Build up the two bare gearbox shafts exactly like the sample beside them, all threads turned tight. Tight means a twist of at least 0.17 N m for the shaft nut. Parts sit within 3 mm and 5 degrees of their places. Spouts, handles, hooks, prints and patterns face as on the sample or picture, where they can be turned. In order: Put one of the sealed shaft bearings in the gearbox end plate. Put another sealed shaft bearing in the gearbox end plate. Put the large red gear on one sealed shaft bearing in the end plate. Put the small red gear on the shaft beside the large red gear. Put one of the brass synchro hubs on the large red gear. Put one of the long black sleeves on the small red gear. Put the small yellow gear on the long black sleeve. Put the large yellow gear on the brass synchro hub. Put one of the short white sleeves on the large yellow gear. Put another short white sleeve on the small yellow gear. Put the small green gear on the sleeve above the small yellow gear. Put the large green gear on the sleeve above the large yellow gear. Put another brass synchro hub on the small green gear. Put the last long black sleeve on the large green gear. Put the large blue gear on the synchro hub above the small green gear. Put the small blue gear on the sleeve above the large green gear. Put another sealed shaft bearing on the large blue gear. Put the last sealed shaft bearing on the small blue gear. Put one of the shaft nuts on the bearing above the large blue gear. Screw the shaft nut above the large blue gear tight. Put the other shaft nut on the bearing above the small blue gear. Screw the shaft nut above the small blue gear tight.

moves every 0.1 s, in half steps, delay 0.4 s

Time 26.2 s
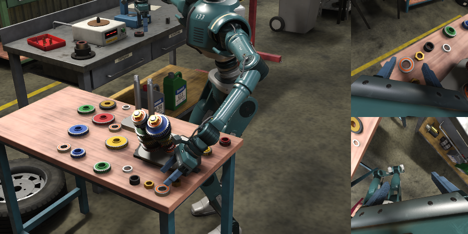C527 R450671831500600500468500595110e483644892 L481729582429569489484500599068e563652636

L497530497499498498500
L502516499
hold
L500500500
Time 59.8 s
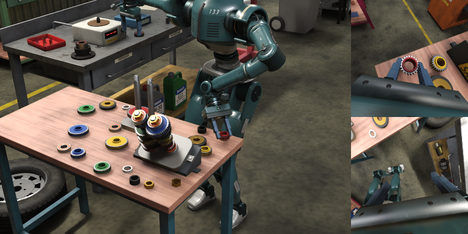C527 R438671812500600500432500573110e443644881 L539729657522570432405500468041e586653669

L445450508498540501500
L447450507500538500500
L447448507500538500500
L445448508498538501500
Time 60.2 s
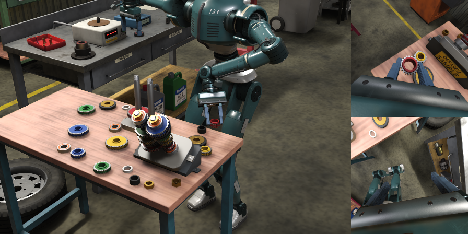C527 R438671812500600500432500573110e443644881 L529718658506570428400500492041e587648669

L445448508498538501500
L448448509501540502500
L452448513501540502500e516474507
L456448515498538501500
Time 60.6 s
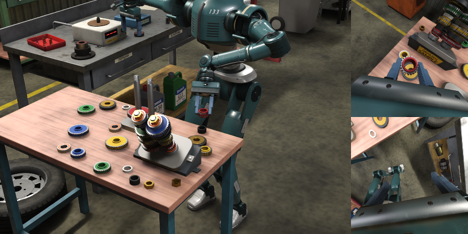C527 R438671812500600500432500573110e443644881 L516706660483569430403500524041e590641669

L459448520498538501500
L463450525500538500500
L469448528500538500500
L471448531501538502500
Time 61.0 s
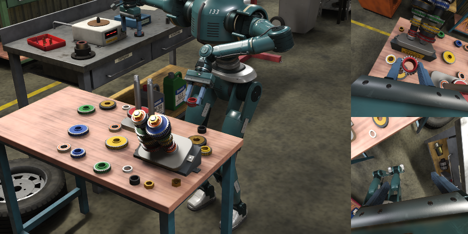C527 R438671812500600500432500573110e443644881 L506695662463569438414500551041e593636670

L475448536500538503500
L477448539498538501500e520482509
L479450538498540501500e516482510
L478456536500538500500
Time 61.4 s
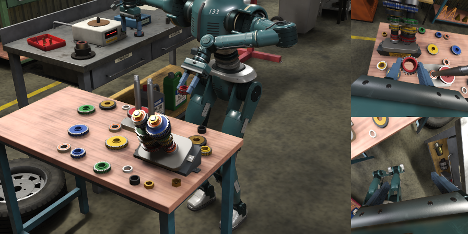C527 R437671812500600500432500573110e443644881 L499684668447570451432500573041e598633672

L474466531500538500500
L470478530500538500500
L465492526500538503500
L463502525500538503500
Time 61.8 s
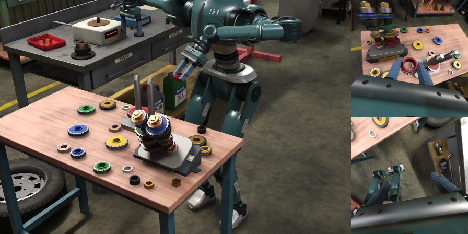C527 R437671812500600500432500573110e443644881 L494674677435569468456500590041e602630674

L464510522500538500500
L462512520500538500500
L461514519498538501500
L461514519498538501500e462502492
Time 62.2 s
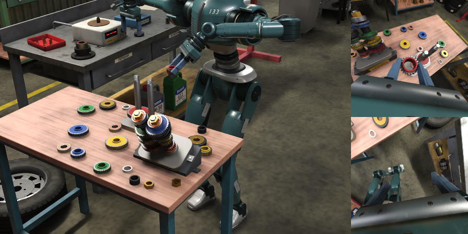C527 R438671812500600500432500573110e443644881 L486672683429569488484500599041e599629673

L461514519498538501500
L462514520498538501500
L464516519498538501500
L465514518498538501500
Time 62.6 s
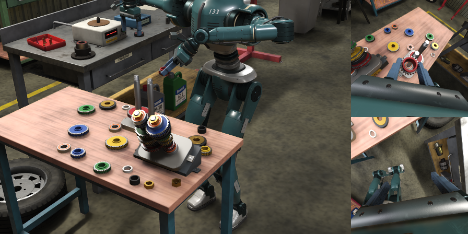C527 R438671812500600500432500573110e443644881 L478675687429569509513500599041e591630671

L469512515500532500500
L476508512500524500500
L485504510498516501500
L491502505498510501500
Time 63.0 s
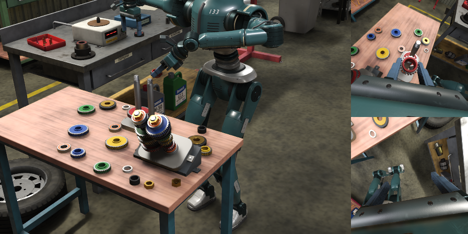C527 R438671812500600500432500573110e443644881 L470678691434569529540500591041e581635669

L497502503
L498502501500502500500
hold
hold
